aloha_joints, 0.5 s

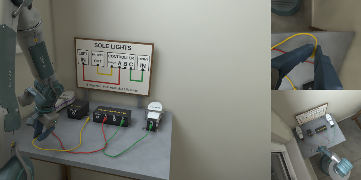R joints -12 16 134 45 26 -7, 426 164 54, 12 34 -93, 32 87 36, 9. Torso joints 133. Base. Camera -212 -285 521, 94 9 -34, 12 -99 6
[-0.214, 0.274, 2.333, 0.780, 0.452, -0.128, 0.10, 0.133, 0.000, 0.000, 0.000]

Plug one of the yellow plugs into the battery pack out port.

[-0.233, 0.250, 2.362, 0.786, 0.443, -0.111, 0.00, 0.133, 0.000, 0.000, 0.000]
